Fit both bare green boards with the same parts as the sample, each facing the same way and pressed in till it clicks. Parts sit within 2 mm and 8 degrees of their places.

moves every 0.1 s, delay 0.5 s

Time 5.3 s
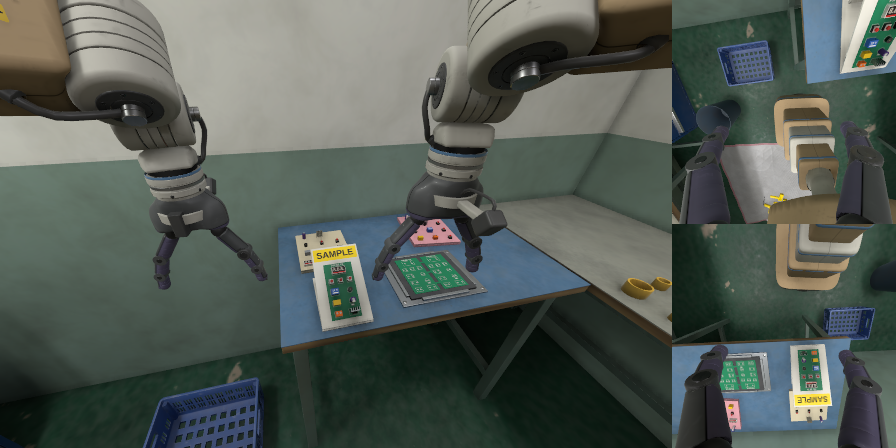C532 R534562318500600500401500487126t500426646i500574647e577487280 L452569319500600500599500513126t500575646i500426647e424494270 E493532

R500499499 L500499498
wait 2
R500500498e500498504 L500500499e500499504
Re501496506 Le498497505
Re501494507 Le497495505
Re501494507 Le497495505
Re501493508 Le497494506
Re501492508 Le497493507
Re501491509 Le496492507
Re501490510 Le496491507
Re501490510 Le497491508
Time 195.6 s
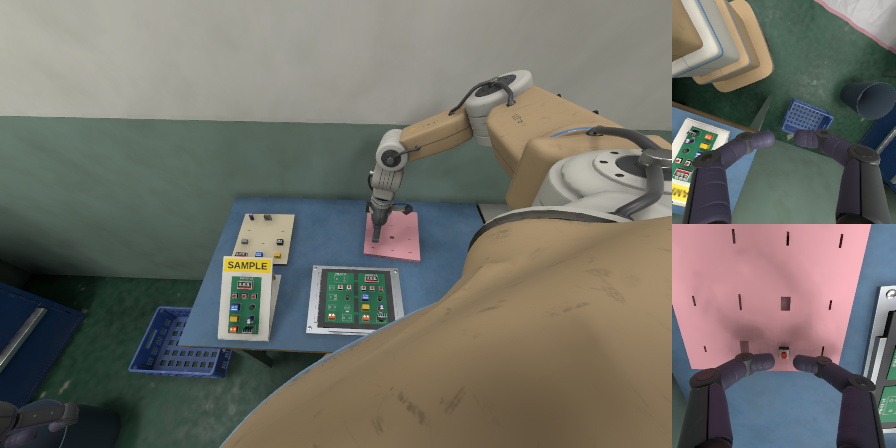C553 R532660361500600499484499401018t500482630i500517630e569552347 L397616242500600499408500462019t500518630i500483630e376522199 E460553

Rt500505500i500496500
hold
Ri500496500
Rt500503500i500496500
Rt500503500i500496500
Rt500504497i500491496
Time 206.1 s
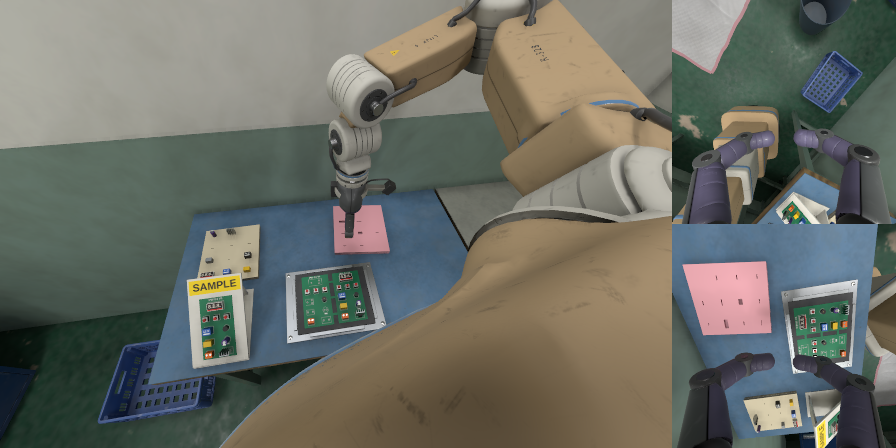C553 R508615336500600500496500400018t500482630i500517631e555523350 L355619200500600500430500572019t500518630i500483630e381532157 E460553

B500494415
B501495418
B501495417
B501495419
B501495421
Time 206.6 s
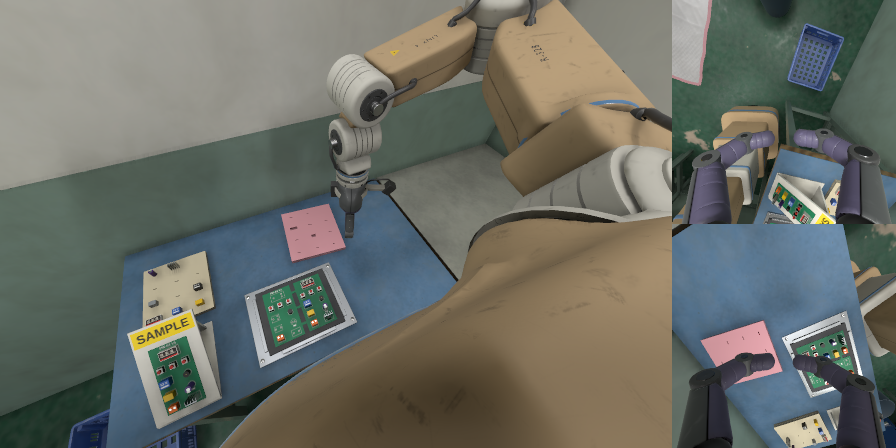C553 R508615336500600500496500400018t500482630i500517631e555523349 L355619200501600500430501572019t500518630i500483630e381532157 E460553

B501495424
B500495426
B500495431
B501496439
B501496444
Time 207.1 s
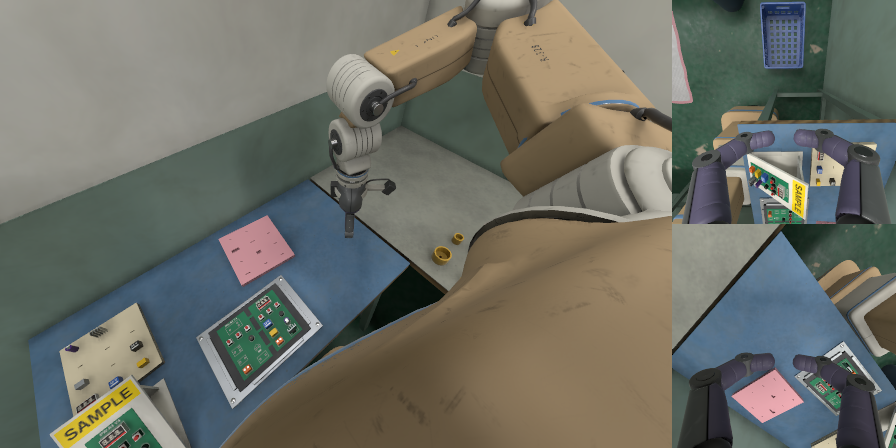C553 R508615336500600500496500400018t500482630i500517631e555523349 L355619200501600500430501572019t500518630i500483630e381532157 E460553

B500497452
B500497458
B501498467
B501498476
B500499484
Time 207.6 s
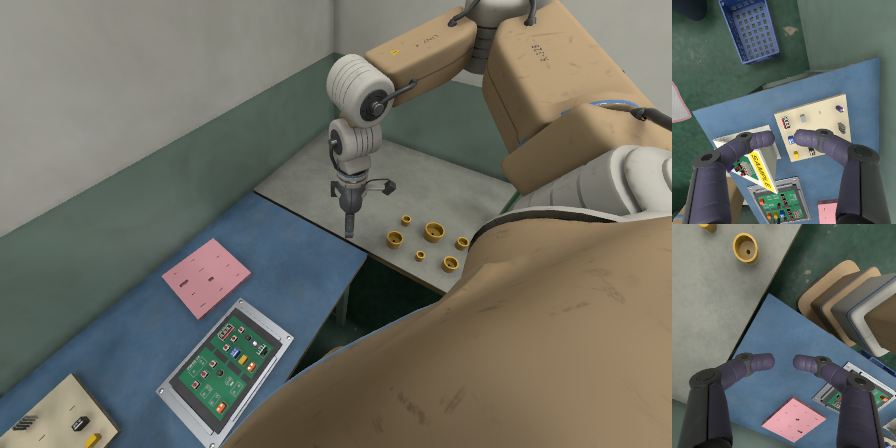C553 R508615336500600500496500400018t500482630i500517631e554523349 L355619200501600500430501572019t500518630i500483630e380532157 E460553

hold
hold
hold
hold
hold
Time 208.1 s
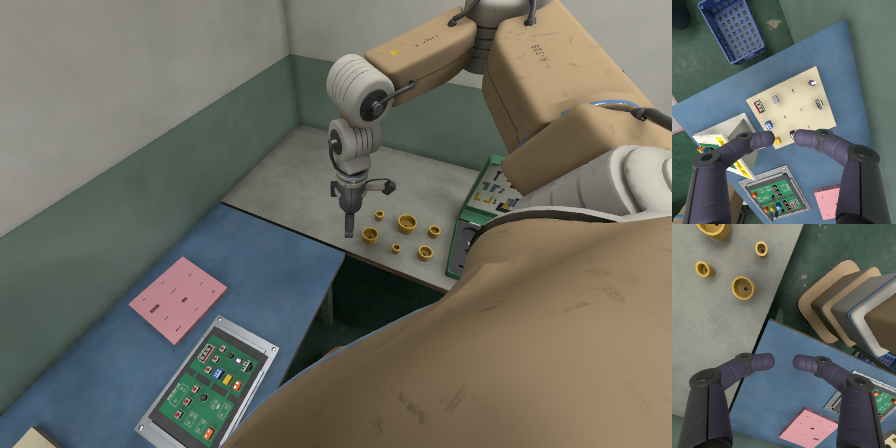C553 R508615336500600499496499400018t500482630i500517631e554523349 L355619200500600500430501572019t500518630i500483630e381532157 E460553

hold
E504500
E520501
E548501
E580502
E611503
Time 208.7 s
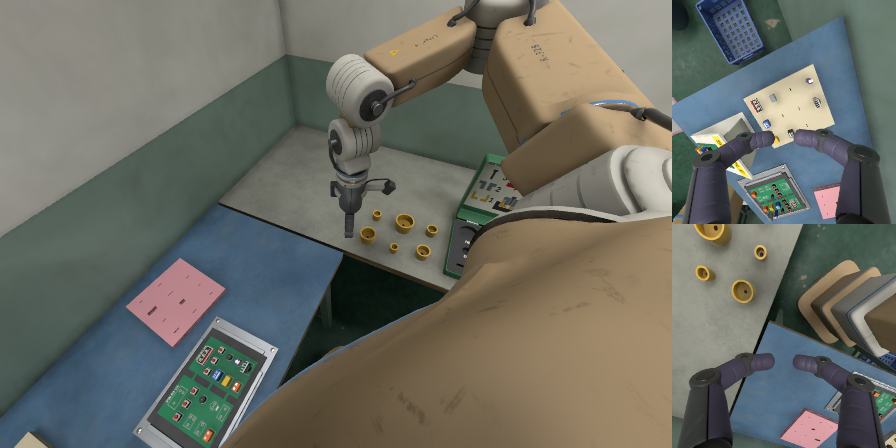C553 R508615336500600500496500400018t500482630i500517631e554523349 L355619200500600500430500572019t500518630i500483630e381532157 E460553

E636504
E651504
E657505
E652504
E637504
